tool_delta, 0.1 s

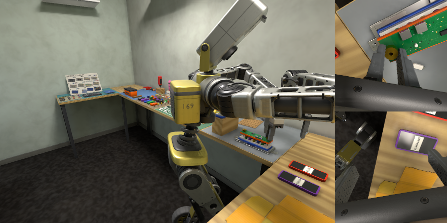R 446 308 583, 0 100 0, 90 0 -43, 110. L 505 421 752, 0 100 0, 5 0 100, 19. Base. Camera 498, -1 33 94, 100 4 0

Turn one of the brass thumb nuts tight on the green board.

R500500500 L500500500500500552481 B500500500
